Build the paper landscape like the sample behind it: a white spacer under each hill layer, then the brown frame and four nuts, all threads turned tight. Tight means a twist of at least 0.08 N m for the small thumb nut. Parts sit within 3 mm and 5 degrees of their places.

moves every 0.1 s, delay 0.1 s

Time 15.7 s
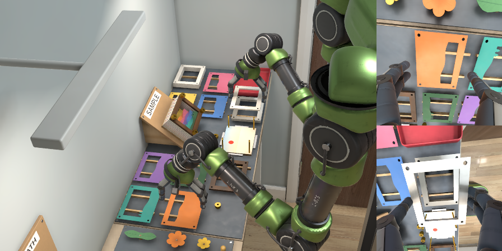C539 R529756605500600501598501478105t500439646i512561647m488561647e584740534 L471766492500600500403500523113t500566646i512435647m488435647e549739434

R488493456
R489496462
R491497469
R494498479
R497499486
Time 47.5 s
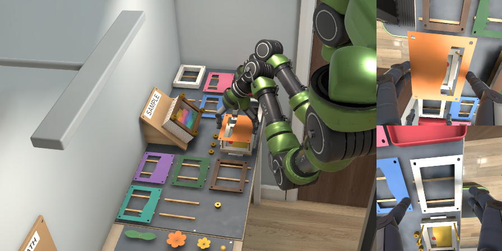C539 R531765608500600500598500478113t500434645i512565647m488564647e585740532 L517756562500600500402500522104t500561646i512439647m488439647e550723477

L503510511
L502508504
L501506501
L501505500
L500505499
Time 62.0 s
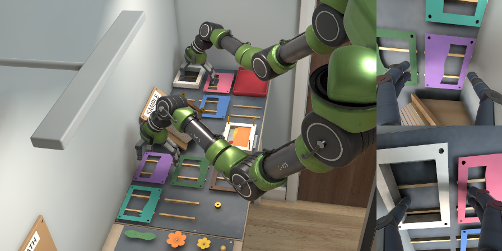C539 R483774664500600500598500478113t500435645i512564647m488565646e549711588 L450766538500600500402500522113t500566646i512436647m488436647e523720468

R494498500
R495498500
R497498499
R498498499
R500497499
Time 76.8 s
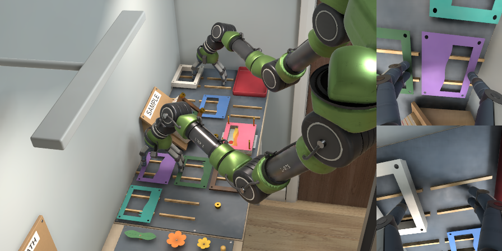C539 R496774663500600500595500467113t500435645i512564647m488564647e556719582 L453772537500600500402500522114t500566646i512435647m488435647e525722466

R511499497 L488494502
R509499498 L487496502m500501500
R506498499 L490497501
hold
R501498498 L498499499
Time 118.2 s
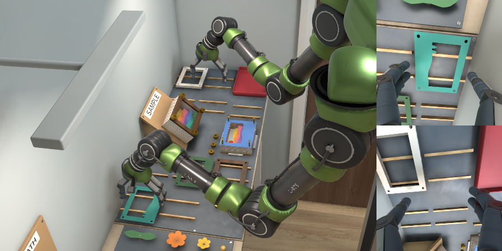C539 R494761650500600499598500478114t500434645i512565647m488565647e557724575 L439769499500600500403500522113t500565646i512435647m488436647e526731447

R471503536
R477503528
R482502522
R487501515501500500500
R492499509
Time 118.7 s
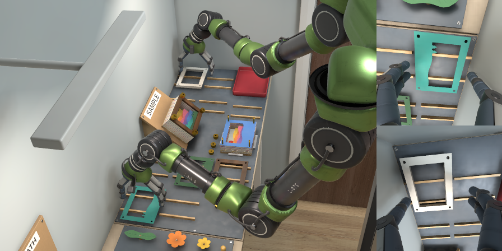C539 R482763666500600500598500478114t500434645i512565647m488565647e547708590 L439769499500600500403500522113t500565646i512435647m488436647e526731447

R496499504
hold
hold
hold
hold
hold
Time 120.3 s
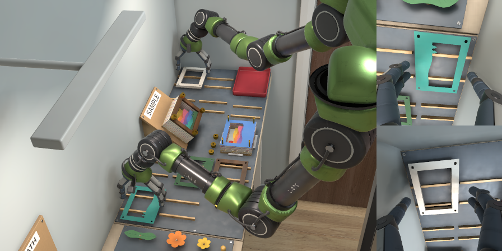C539 R480763669500600500598500478114t500434645i512565647m488565647e545704593 L439769499500600500403500522113t500565646i512435647m488436647e526731447

R496512495
R496516495
R498516496
R500514497
R501510498
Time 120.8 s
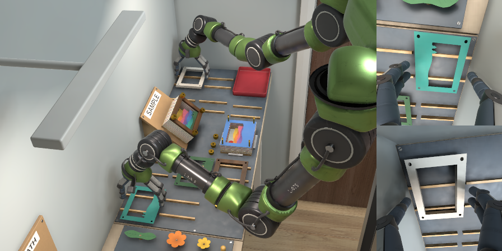C539 R478770668500600500598500478114t500434645i512565647m488565647e544703593 L439769499500600500403500522113t500565646i512435647m488436647e526731447

R501506499
hold
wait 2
Rt500505500i500496500m500496500
Rt500504501i500498501m500498501
Rt500507501i500495501m500495501
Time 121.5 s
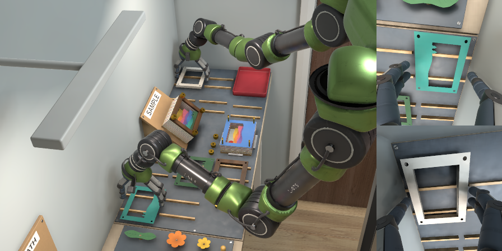C539 R478772668500600500598500478112t500435645i512564647m488564647e544703593 L439769499500600500403500522113t500565646i512435647m488436647e526731447

Rt500501500i500499500m500499500
Rt500504500i500497500m500497500
Rt500505501i500496501m500496501
R501498498t500506501i500496501m500496501
R501494498i500495501m500495501
R502489498
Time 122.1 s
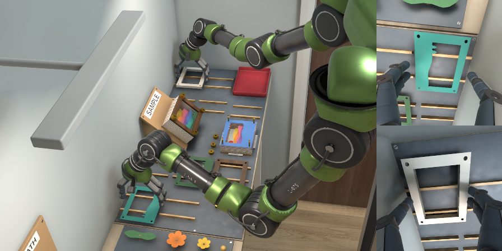C539 R478772668500600500598500478105t500440646i512561647m488561647e544703593 L439769499500600500403500522113t500565646i512435647m488436647e526731447

R504481495
R509475489
R517475477
R525480464
R532486453
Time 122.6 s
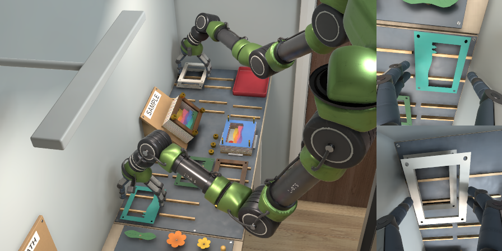C539 R481764663500600501598501478105t500440646i512561647m488561647e547709589 L439769499500600500403500522113t500565646i512435647m488436647e526731447

R535489447
R537491444
R537492444
R537493444
R536493444
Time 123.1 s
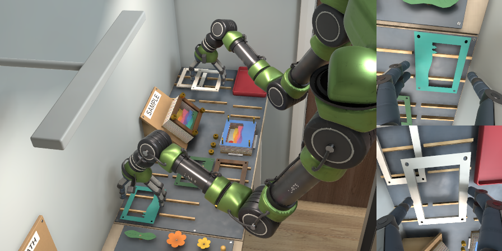C539 R496759639499600501597501478105t500440646i512561647m488561647e559728569 L439769499500600500403500522113t500565646i512435647m488436647e526731447

R536492444
R537492444
R537492444
R536493443
R533493443
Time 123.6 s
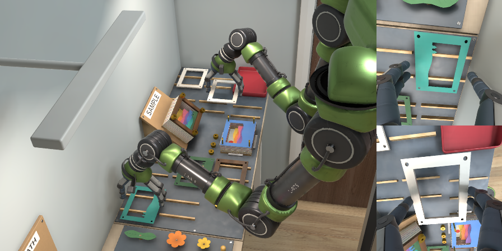C539 R511756614499600501597501478105t500440646i512561647m488561647e573737549 L439769499500600500403500522113t500565646i512435647m488436647e526731447

R529493443
R523494448
R518495453
R512496461
R509496468
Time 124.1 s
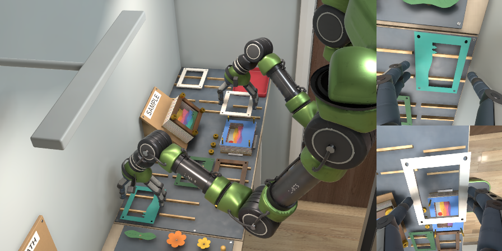C539 R521754591500600501598501478105t500440646i512561647m488561647e586740530 L439769498500600500403500522113t500565646i512435647m488436647e526731447

R506497478
R504498485
hold
hold
hold
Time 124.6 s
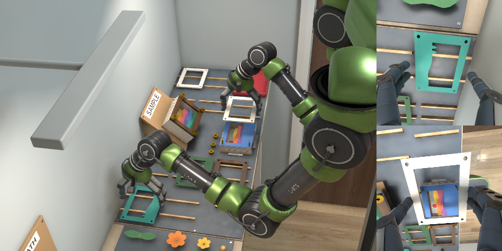C539 R522753583500600500598500478105t500440646i512561647m488561647e592739525 L439769499500600500403500522113t500565646i512435647m488436647e526731447

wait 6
R500500499
hold
R501500499
hold
hold
hold
R500500494
R498501488
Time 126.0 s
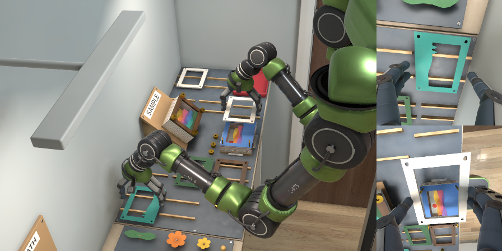C539 R522753583500600500598500478105t500440646i512561647m488561647e592739525 L439769499500600500403500522113t500565646i512435647m488436647e526731447

R496503477
R495504468
R496506465
R496508469
R497509478
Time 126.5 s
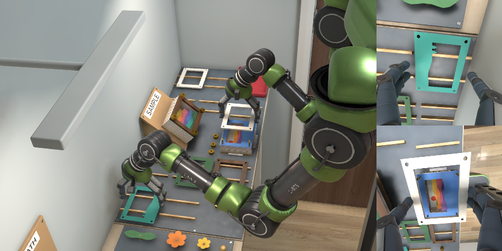C539 R520755573500600500598500478105t500440646i512561647m488561647e598739522 L439769499500600500403500522113t500565646i512435647m488436647e526731447

R498510487
R500508494
R500507498
R501506499
R501506499
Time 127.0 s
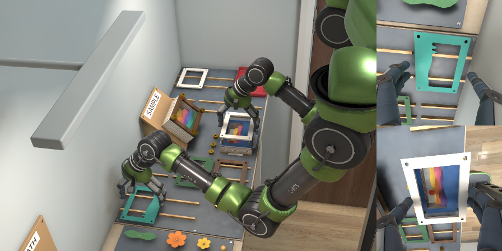C539 R518759567500600500598500478105t500440646i512561647m488561647e603738521 L439769499500600500403500522113t500565646i512435647m488436647e526731447

hold
hold
hold
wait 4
R501503499 L501504498
R501506499 L501508498501501501500
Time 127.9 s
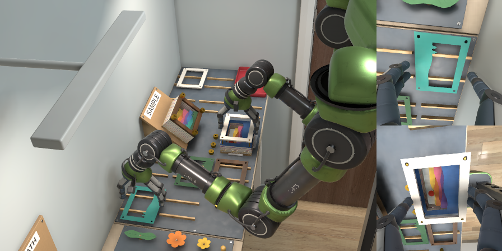C539 R518760567500600500598500478105t500440646i512561647m488561647e603738520 L439769498500600500403500522113t500565646i512435647m488436647e526731447

R501511499 L501512498
R501513500 L501512499
R501511500 L501510499500500500500
R501508500t500504500i500497500m500497500 L501507499
Rt500501500i500499500m500499500
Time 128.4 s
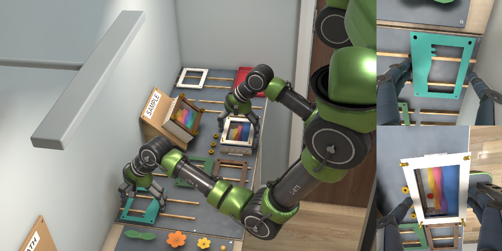C539 R519765567500600500598500478105t500440646i512561647m488561647e605737519 L439774498500600501403499523113t500565646i512435647m488436647e527731446

Rt500499500i500501500m500501500
Rt500498500i500502500m500502500 L500500500
Rt500498500i500502500m500502500
hold
Rt500498500 L501500499
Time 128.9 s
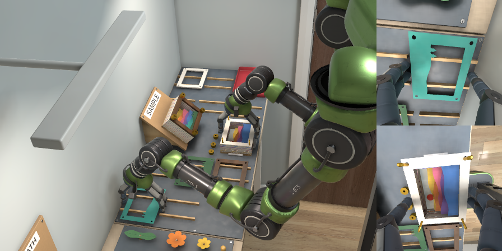C539 R519766567500600500598500478110t500437645i512564647m488564647e605737519 L439775498500600500403500523113t500565646i512435647m488435647e527731446

Rt500498500 Li500501500
Rt500498500 Lt500496500i500504500m500504500
Ri500501500m500501500 Li500505500m500505500
Lt500498500i500502500m500501500
Lt500496501i500504501m500503501
R500499499 Lt500494501i500505501m500505501
R500495499
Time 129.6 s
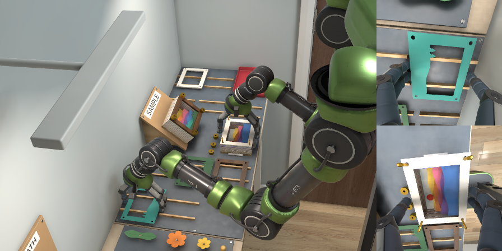C539 R519766567500600500598500478113t500435645i512564647m488564647e605737519 L439775498500600500403500523107t500561646i512438647m488438647e527731446

R501488500
R501479502 Li500506501m500506501
R502473507 L501499500
R504476518 L501496500
R507483532 L502491500t500495501i500505501
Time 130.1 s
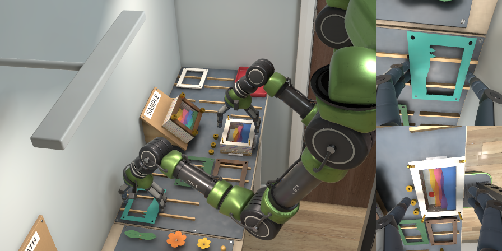C539 R519759568500600500598500478113t500435645i512565647m488565647e603738520 L439775498500600500403500523104t500560646i512439647m488439647e527731446

R509491546 L505482501
R511496555 L511475505
R512498559 L522475513
R512498559 L535479521
R511498553 L545484528
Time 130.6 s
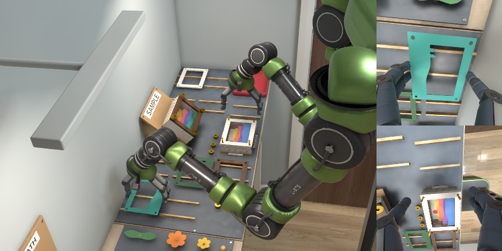C539 R524756590500600500598500478113t500435645i512565647m488565647e591740526 L444766501499600501403499523104t500561646i512439647m488439647e529732446

R509498546 L551487532
R507498537 L553489534
R506498529 L554490534
R504499520 L554490534
R503499512 L554490534
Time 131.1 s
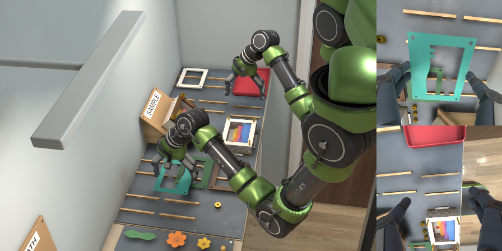C539 R528755609500600500598500478113t500435645i512565647m488565647e582740537 L468761515499600500403499523104t500561646i512439647m488439647e538734448

R502499505 L554490534
L554490534
L554490535
R501499499 L553490536
L550491537
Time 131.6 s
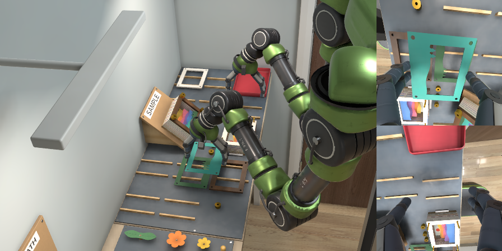C539 R528755611500600500598500478113t500435645i512565647m488565647e581739539 L492757530499600500403499523104t500561646i512439647m488439647e545734453

L545492538500499499500
L538493538
L531494535
L524496530
L518496524
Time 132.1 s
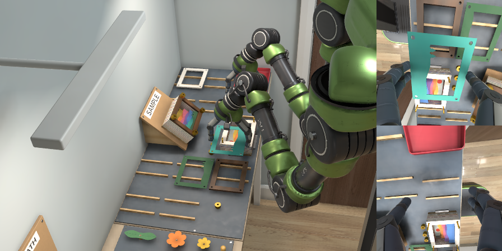C539 R528755611500600500598500478113t500435645i512565647m488564647e581739539 L511754546500600500402500522104t500560646i512439647m488439647e549731463

L512497517
L508498511
hold
hold
hold
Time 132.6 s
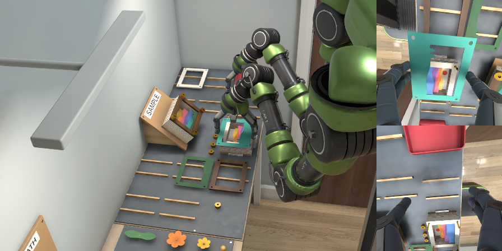C539 R528755611500600500598500478113t500435645i512565647m488565647e582739539 L515753552500600500402500522104t500560646i512439647m488439647e550728469

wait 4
L502501504
L503502511
L505504522
L507506531
L507508533501500501500
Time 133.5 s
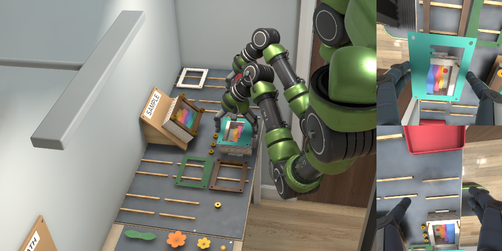C539 R528755611500600500598500478113t500435645i512565647m488564647e582739539 L516754556500600500402500522104t500560646i512439647m488439647e550726472

L506509529
L505510519
L503510510
L502508504
L501506501
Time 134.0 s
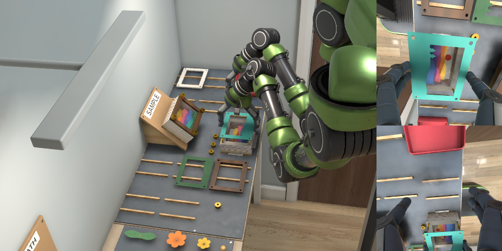C539 R528755611500600500598500478113t500435645i512565647m488565647e582739539 L519759567499600501402499522104t500560646i512439647m488439647e550721480

L501505500
L500505499
L500504498
hold
hold
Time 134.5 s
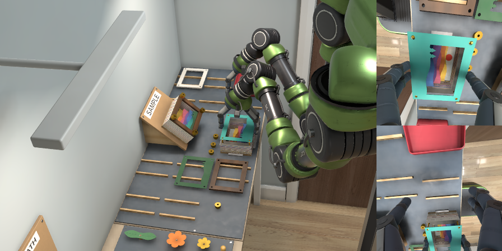C539 R528755611500600500598500478113t500435645i512565647m488565647e582739539 L519762568499600501402499522104t500560646i512439647m488439647e550721479

L501499499
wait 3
L501502499
L500504499
L500508499
L500509499
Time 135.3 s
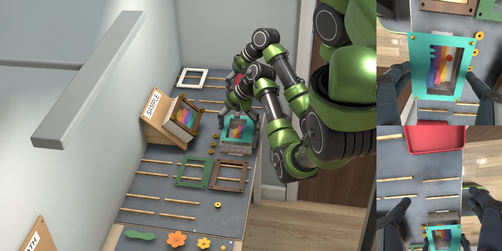C539 R528755611500600500598500478113t500435645i512565647m488565647e582739539 L519763568499600501402499522104t500560646i512439647m488439647e551721479

L501509498
L501506499t500496500i500503500m500503500
Lt500499500i500501500m500501500
L501501499t500501500i500499500m500499500
Lt500502500i500498500m500498500
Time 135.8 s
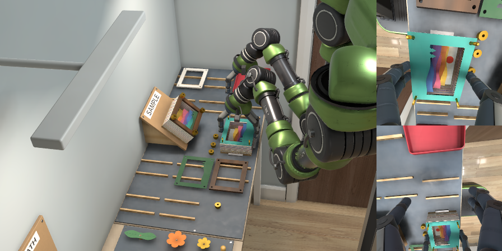C539 R528755611500600500598500478113t500435645i512565647m488565647e582739539 L519766568499600501402499522105t500561646i512439647m488439647e551722479

Lt500502500i500497500m500497500
hold
Lt500502500m500499500
hold
Lm500499500
Lt500501500
L501498499
L501493499
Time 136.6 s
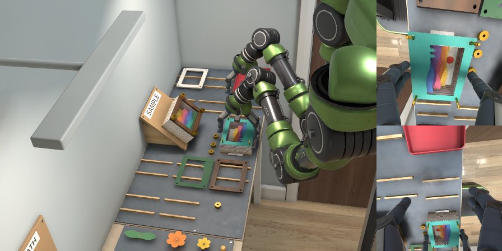C539 R528755611500600500598500478113t500435645i512565647m488565647e582739539 L519766568499600501402499522112t500565645i512436647m488435647e551722479

L500487498
L499478496
L497472490
L493476478
L488486463499500500500
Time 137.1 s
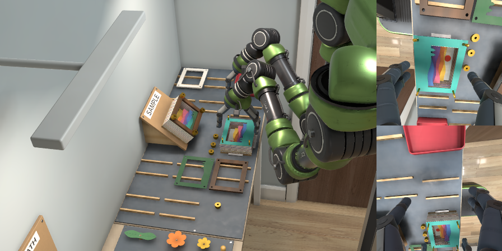C539 R528755611500600500598500478113t500435645i512565647m488565647e582739539 L518758566499600501402499522113t500566645i512436647m488435647e550722479

L483495449
R500499499 L479499442
R496500503 L474502440
R491501508 L468504443
R482502518 L460509452
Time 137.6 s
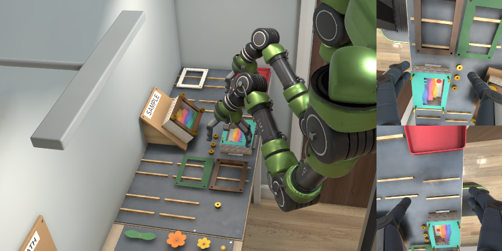C539 R528755612500600500598500478113t500435645i512565647m488564647e581739540 L508756544499600501402499522113t500566645i512436647m488435647e549730464

R474504527 L455513462
R464506536 L453515474
R458507541 L456515484
R455507544 L463513492
R455507545 L471511496500500500500
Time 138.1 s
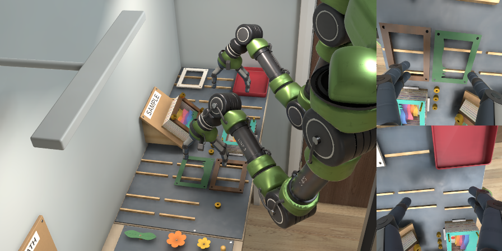C539 R514758627500600500598500478113t500435645i512565647m488564647e573737553 L487763531500600500402500522113t500566645i512436647m488435647e544733454

R455507546 L480507498
R454506546 L487505498
R455506545
R456506543
R460506539
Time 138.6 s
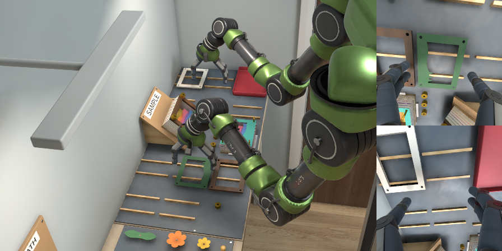C539 R494762649501600499598499478113t500435645i512565647m488564647e559726572 L480766531500600500403500522113t500566645i512436647m488435647e540732455

R465505534
R472503528 L501499499
R478502522
R485501515
R491501509
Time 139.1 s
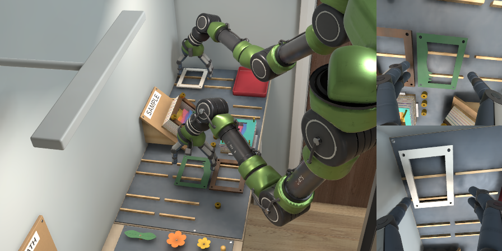C539 R481764663500600500598500478113t500435645i512565647m488564647e548711587 L480766531500600500402500522113t500566645i512436647m488435647e541732455

R496500504
hold
hold
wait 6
R500498499
hold
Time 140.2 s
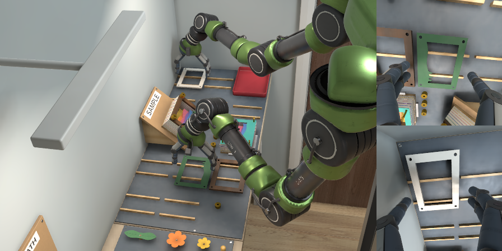C539 R479765665500600500598500478113t500435645i512565647m488565647e546708590 L480766531500600500402500522113t500566645i512436647m488435647e541732455

hold
R501498498
hold
hold
R500502500 L505503498499500497500
R499506501 L509508498499500495500
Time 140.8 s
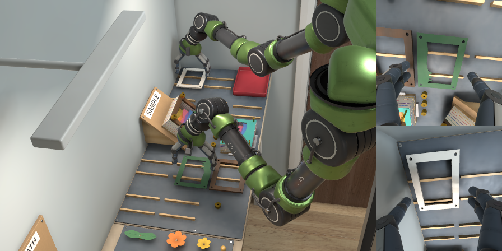C539 R479765665500600500598500478113t500435645i512565647m488565647e545708590 L480766531500600500402500522113t500566645i512436647m488435647e541732455

R498512502 L511512497499500494500
R497516502 L511513497499500494500
R498516501 L508511497
R500513500 L504508498500500498500
R501509499 L501504499
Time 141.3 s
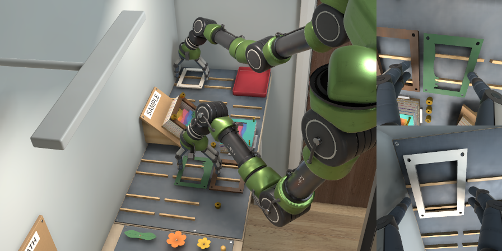C539 R477771666500600500598500478113t500435645i512565647m488565647e544705591 L484771530508600498403508522113t500566645i512436647m488435647e541733455

R501505499 L499502500
L496501500
Rt500504500i500496500m500496500 L494500500
L492500500
Rt500504500i500496500m500496500 L493500500
